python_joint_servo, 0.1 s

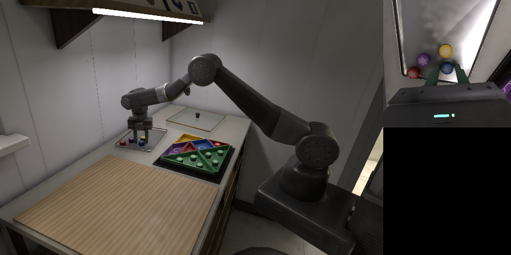R joints -23 70 39 0 70 66, 741 219 27, 0 0 -100, -68 -74 0, 39. Torso joints 469. Base. Camera -76 727 548, 63 -66 -42, -71 -71 6
arm.servo_j([-0.404, 1.230, 0.684, -0.003, 1.228, 1.148])
arm.gripper.move(0.039)
torso.move(0.469)
base.move(0.000, 0.000, 0.000)

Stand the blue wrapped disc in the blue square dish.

arm.gripper.move(0.021)
